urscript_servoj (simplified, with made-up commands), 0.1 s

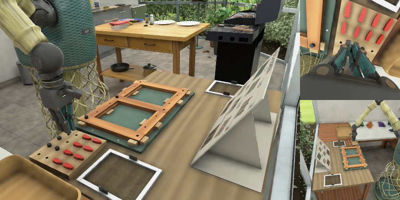R joints 150 44 -11 110 -52 -40 9, 605 -563 84, 0 0 -100, 2 -100 0, 7. Torso joints 681. Base. Camera 1161 -937 493, -46 75 -48, 87 49 -5
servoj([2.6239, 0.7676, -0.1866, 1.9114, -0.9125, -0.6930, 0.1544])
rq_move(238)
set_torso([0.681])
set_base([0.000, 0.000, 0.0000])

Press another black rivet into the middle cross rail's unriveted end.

servoj([2.5654, 0.7163, -0.1134, 1.9040, -0.8818, -0.6869, 0.2044])
rq_move(254)
set_torso([0.680])
set_base([0.000, 0.000, -0.0001])
